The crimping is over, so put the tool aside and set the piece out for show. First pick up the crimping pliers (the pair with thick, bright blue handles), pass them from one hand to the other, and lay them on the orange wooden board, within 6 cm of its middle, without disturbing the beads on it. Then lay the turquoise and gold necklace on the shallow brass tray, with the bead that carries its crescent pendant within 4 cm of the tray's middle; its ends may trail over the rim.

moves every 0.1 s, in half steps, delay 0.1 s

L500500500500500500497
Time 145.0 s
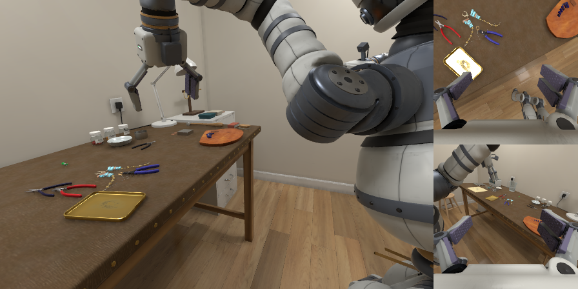C518 R592505422405515474472483594120e706505404 L469512361484590541580487559120e531466380

L496506505501494502500
L491516512504486502490
L483530523509474504500
L475542533512462505484
L467550540512452509500
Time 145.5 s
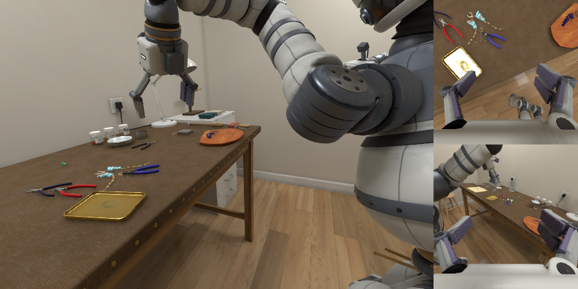C518 R592505422405515474472483594120e706505404 L467517364477588542572486568107e532468382

L465554543513448511500
L473544534510458510500e522574547
L488522516506478506500e497576539
Le477574532
Le465572523
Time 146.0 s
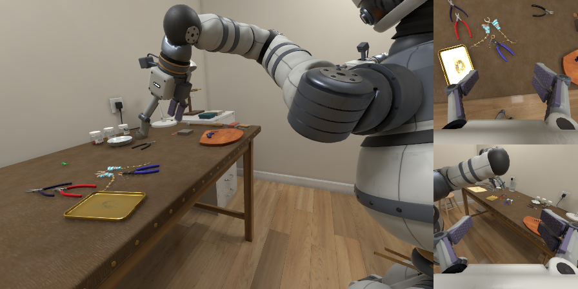C518 R592506422405515474472483594120e706505404 L461526371459583538548484586103e536484393

L498500501e459572517
L492514509504490502492e481578520
L478534526508468509500e523584519
L467554540510452513484
L465558543509446516500e570610513
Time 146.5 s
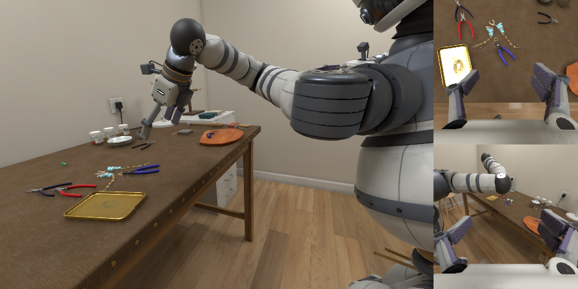C518 R592506422405515474472483594120e706505404 L458531374450580534535483592094e532504398

L464556542507444517493e555650496
L465556543508444518500e539678475
L468556544505448518494e527662459
L471556542503452517500e523622457
L475544533503460517500e518578467
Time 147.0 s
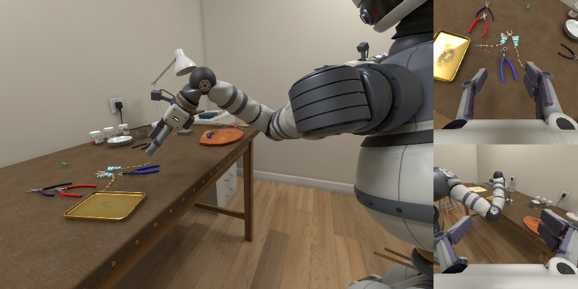C518 R592506422405515474472483594120e706505404 L449545385430571508491480597073e544539396

L482532524503472512497e512544477
L489518513502484508500e505522488
hold
hold
hold
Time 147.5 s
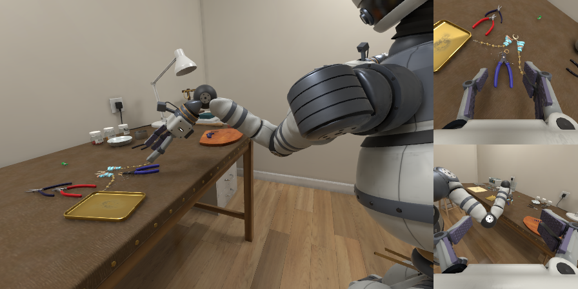C518 R592506422405515474472483594120e706505404 L446551389424565496475477594070e546550391

hold
L494516501497500499500
L488532503
L481546504495498499500
L481552504
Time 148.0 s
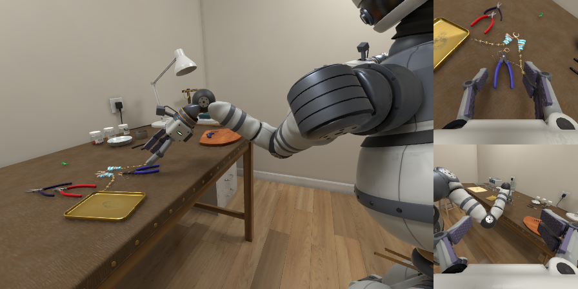C518 R592505422405515474472483594120e706505404 L444555390425565495475478594070e546552390

L488546503497500499500
L496534500
L500518500
hold
hold
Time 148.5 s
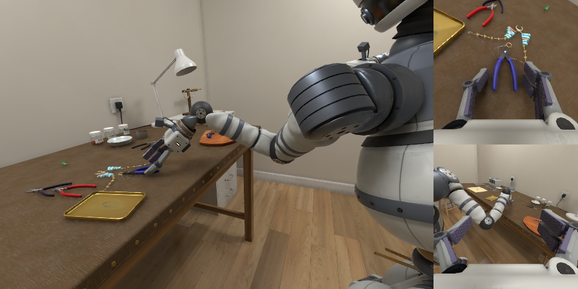C518 R593505422405515474472483594120e706505404 L442562390424565493474481595070e546555388

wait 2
L499510503503500498460
L499510503503500498460
L499510503503500498460
hold
L498510508504502500460
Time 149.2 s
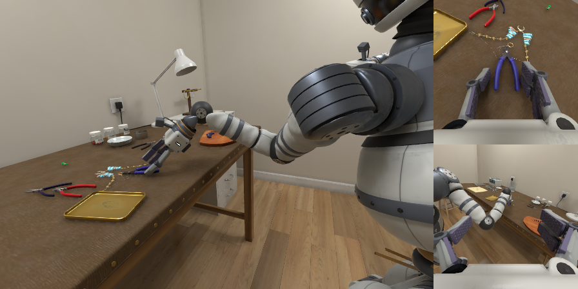C518 R593505421405515474472483594120e706505404 L443562389425565491473482595051e546555388

L498510504503502498462
hold
hold
hold
hold
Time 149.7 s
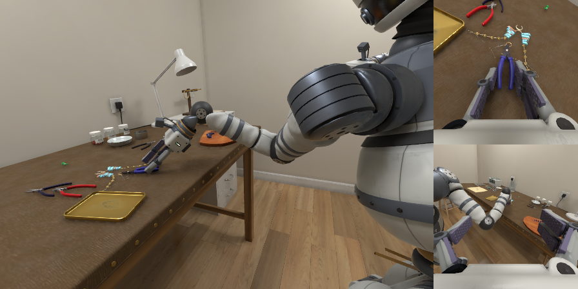C518 R593505422405515474472483594120e706505404 L442562390424565493474480594034e546555388

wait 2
R489502502 L505492504e498500501
R479502503501498497495 L514472508499502498500e501490506
R468504505504498495500 L522444515497512499500e504480511
R463504503506498494489 L531432517497526502500e506480510
R450508506505498493500 L529448518497540502500e498498501
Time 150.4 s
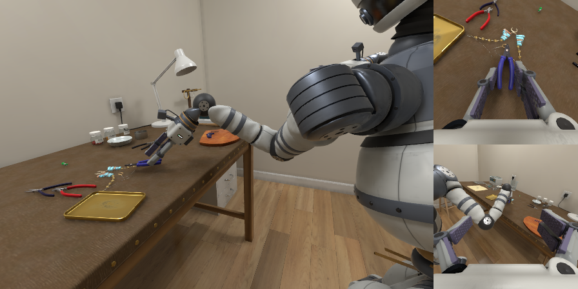C518 R588506422405518473470482594120e703503407 L446555392425566497479481596034e546553389

R439510507505496493483 L523472519494552501500e484522488
R432510507507496492500 L518486520492558502500e475524484
R430510506507496492477 L519486517493560504500e473514490
R430510506508496491500 L520484519496560505500e472504495
R429510509508498491495 L520486519496562505500e464502498
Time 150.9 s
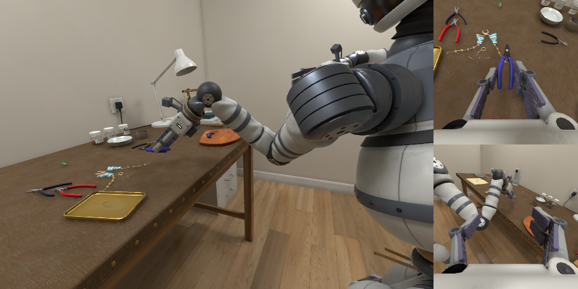C518 R574508423408525470465480591096e691495418 L451548396427564524520485597034e544556387

R429510509508498491500 L520486519496560505500e456498500
R429510509507498492495 L521486516496560505500
R429510509508496491500 L522486515496560505500
R429508509509496492494 L520486514497560506500e453470511
R428510507509498492500 L520484514497560506500e483398551
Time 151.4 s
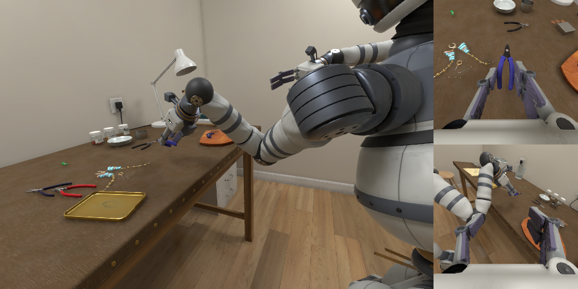C518 R554511425412536468459477588083e672487426 L457545401448563558570492571034e533555387

R428510507509498492494 L520486514497560506500e503328574
R431510508509498492500 L525486520497560506500e503302561
R429510509509498492495 L527486519497560506500e484314528
R429510509509498492500 L526484517499560505500e469340502
R429508509509498492495 L525484516499560505500e462368485
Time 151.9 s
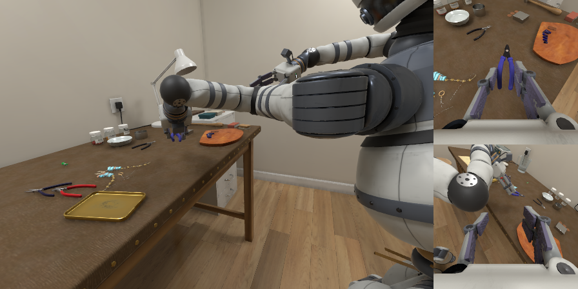C518 R535513427416545468453473584068e651483429 L462541405480561577596498527034e530519399

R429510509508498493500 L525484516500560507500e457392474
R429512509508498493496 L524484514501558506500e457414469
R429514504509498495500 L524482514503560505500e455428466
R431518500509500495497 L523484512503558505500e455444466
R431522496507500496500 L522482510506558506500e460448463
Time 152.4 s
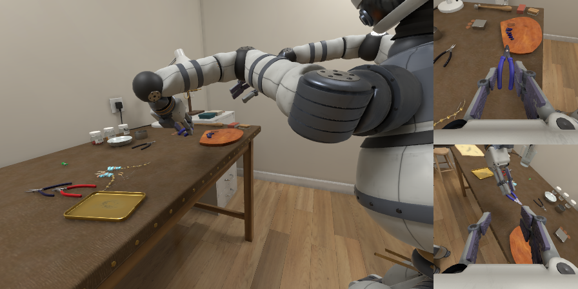C518 R517516428421552469449471581056e630483427 L469538409519559578597503474034e519493393

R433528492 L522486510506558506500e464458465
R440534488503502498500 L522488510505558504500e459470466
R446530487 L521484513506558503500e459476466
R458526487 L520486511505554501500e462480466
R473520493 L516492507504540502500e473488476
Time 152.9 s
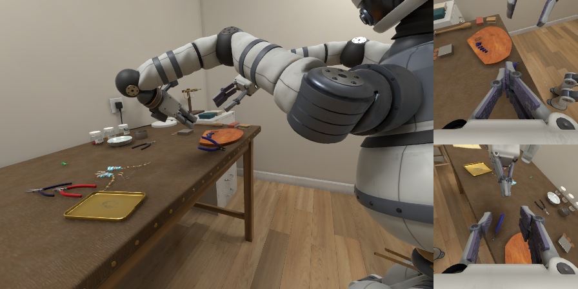C518 R502523425422555470448469580055e612488422 L474534412554557562571509430000e509483384

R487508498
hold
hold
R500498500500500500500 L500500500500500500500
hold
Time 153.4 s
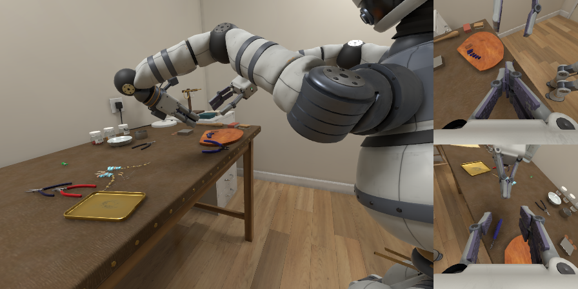C518 R500525425422555471448469580055e609490421 L476533413561557555561511422000e506482381

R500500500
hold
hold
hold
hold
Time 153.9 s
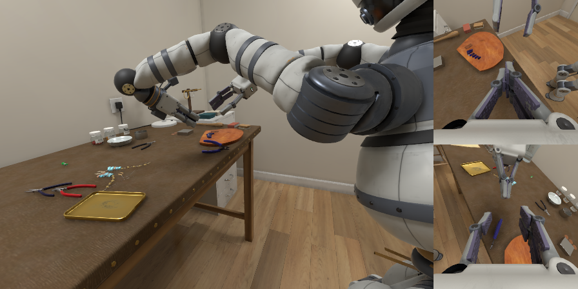C518 R500525425422555470448469580055e609490420 L476533413561557555561510422000e506482381

hold
hold
R503502501506500506500 L501502502498502501540
R505506501512500514500 L502506503498506501540e495498496
R510512501520502523500 L504512507496508500540e493500495
R513516502527502531500 L504516507494510501540e490502494
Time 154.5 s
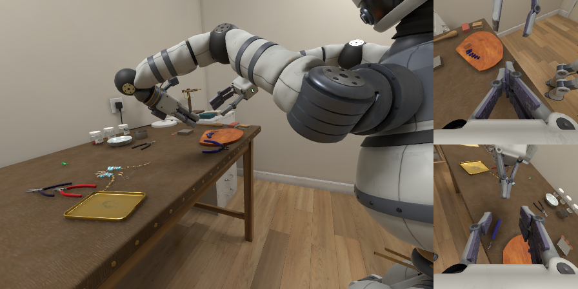C518 R500525425419553473450464578055e611490422 L476534413562558554560510420000e506482381

R517518502533502537500 L505520509492514502540e490510499
R517518502536502539500 L506520510492516502540e489514502
R517516502537502541500 L505522513490518503522e488514500
R517520502537502541500 L506528515491518505500e488514500
R517522502536502542500 L505526513491516505500e488514500
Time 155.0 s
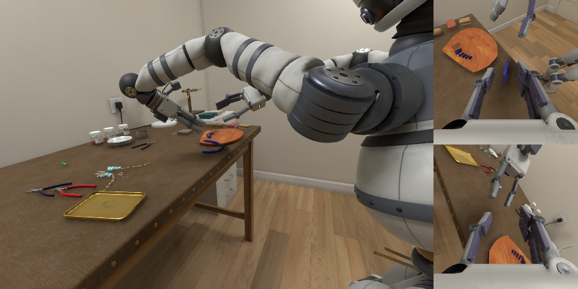C518 R504529425406531487468430564055e624497430 L478538416567562541549505413045e503484380

R516518500536502542500 L506520510493514504500e489514502
R516516500534502538500 L503516510493512504500e489514502
R514516501529502534500 L502514508495510503500e491512501
R510512501522502526500 L503510505497508502500e492506498
R508512502514502517500 L502508503498504501500e494502497
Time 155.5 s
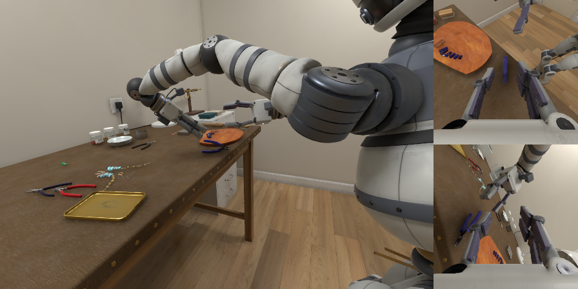C518 R508533425400500494497408539055e633525434 L479543418569566528537501407045e500488380

hold
hold
L500502500
hold
hold
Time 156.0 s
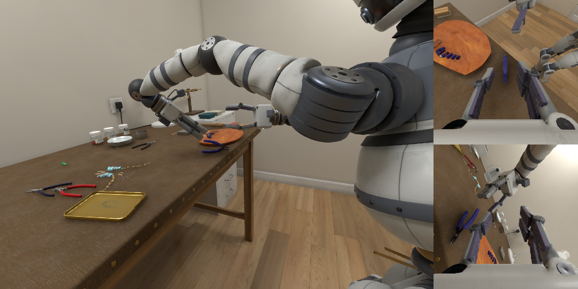C518 R509535425400493494505406533055e634536432 L479544419570567526536500407045e500488380

L509514504500502500488e503500501
L520530507e505496501
L528542512e507494500
L530542513e508494502
L527540510e510500506
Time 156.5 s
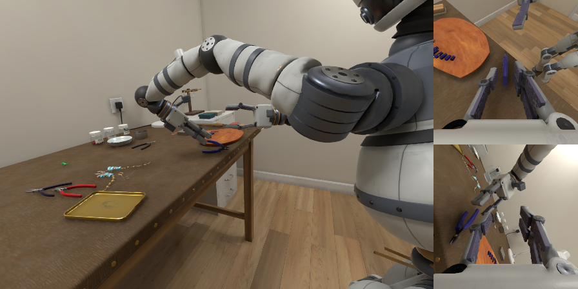C518 R509535425400493494505406533055e634536432 L483551421570567526535500406033e500488380

L520528507
L511512503
hold
L500500500
hold
hold
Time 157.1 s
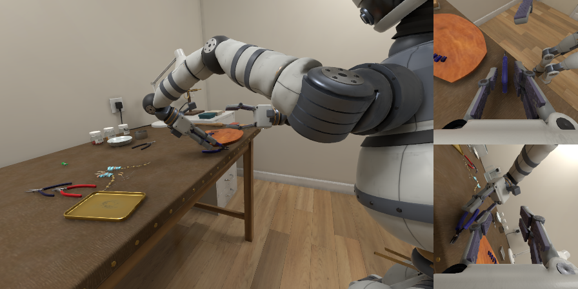C518 R509535426400493494505406533055e634535432 L487556422570567526535500406033e502488381

L500500500500500500467
hold
hold
hold
hold
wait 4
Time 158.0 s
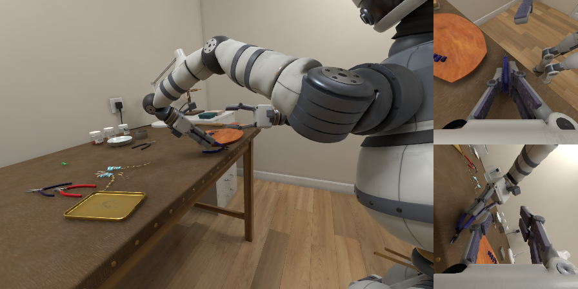C518 R509535425400493494505406533055e634535432 L487556422570567526535500406009e502488381

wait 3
L497484499
L495466499
L490444499496496498500
L485434497493492492500
L472430495489486485500e468490468
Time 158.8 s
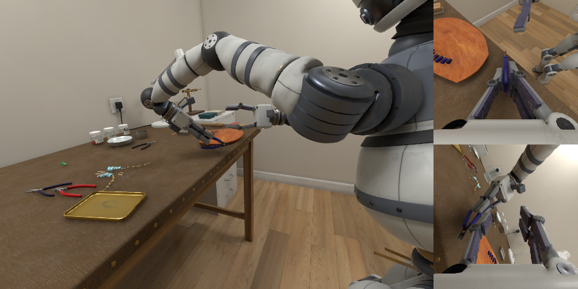C518 R509535425400493494505406533055e634536432 L486550422570567526536499407009e502485380

L462432494485482478500e448504454
L458434492483478475500e439514450
L461440492485476474500e446520455
L469452495490480478500e457520460
L477466497494486485500e464518470
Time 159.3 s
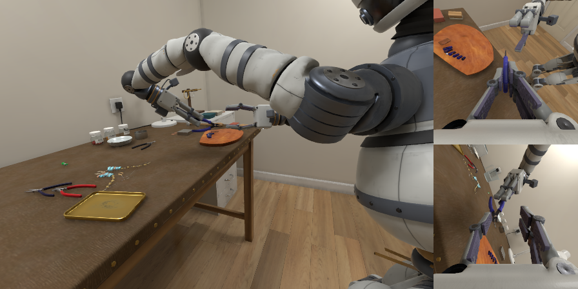C518 R509535426400493494505406533055e634535432 L477532420576558529548481415009e491486370

L487484498
hold
hold
L500502500499500498500
hold
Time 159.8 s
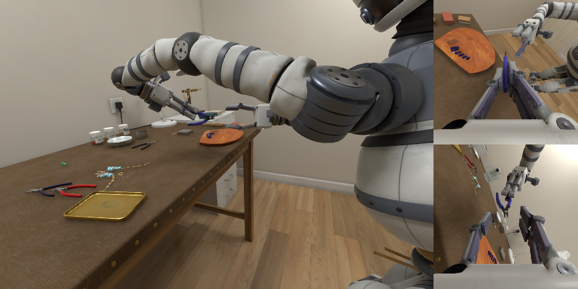C518 R509535425400493494505406533055e634536432 L474528420577554533552475418009e487488366

L500500500
hold
hold
R483500498
R466498497
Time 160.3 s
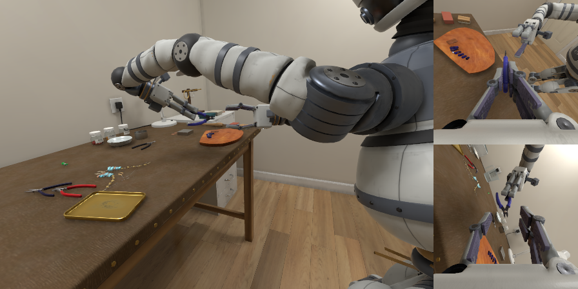C518 R509535425400493494505406533055e634536432 L474528420578554532552474418009e487489366

R446496494
R435496496
R435496496
R441496497
R454496496
